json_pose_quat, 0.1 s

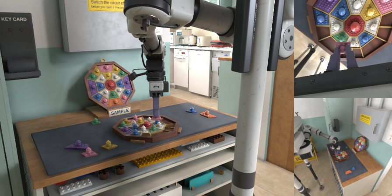R 520 224 90, 1 0 -100, 96 -30 1, 15. Base. Camera -309 513 365, 93 -29 -24, -30 -95 -3
{"arm": {"position": [0.520, 0.224, 0.090], "rotation": [0.003, 0.805, 0.593, 0.003], "gripper": 0.015}, "base": [0.000, 0.000, 0.000]}

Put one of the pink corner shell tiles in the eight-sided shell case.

{"arm": {"position": [0.495, 0.263, 0.085], "rotation": [0.004, 0.803, 0.596, 0.003], "gripper": 0.000}}
